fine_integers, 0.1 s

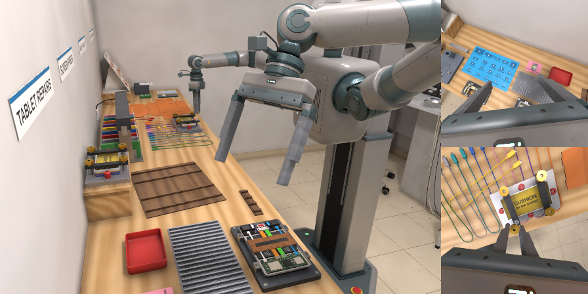R 401 -655 856, 0 1 -100, -49 -87 0, 27. L 576 538 1104, 41 25 -88, 52 -85 0, 128. Base. Camera 783 1025 1361, -27 -88 -39, -96 29 1
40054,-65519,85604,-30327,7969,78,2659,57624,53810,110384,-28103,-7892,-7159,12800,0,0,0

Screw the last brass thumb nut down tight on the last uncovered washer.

40073,-66498,83711,-30398,7928,79,1673,57639,53837,110350,-28099,-7894,-7153,12800,4,14,-4
